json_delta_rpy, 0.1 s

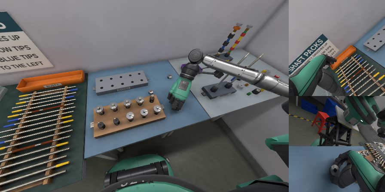R 376 -233 15, 0 0 -100, -78 62 0, 31, tips 15 21 124, 24 68 126, 6 67 126, -10 40 66, -21 39 59. L 408 386 246, 0 0 -100, -100 0 0, 96, tips 15 12 123, 21 -106 124, 4 -106 125, -13 -107 122, -28 -104 102. Camera 164 -15 421, 57 -14 -81, -18 -98 4

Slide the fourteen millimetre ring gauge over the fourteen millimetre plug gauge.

{"right": {"grip": 0.16, "thumb": {"thumb_x": -0.8, "thumb_y": -3.2, "thumb_z": 0.6}, "middle": {"middle_x": 0.0, "middle_y": 1.5, "middle_z": -0.3}}}
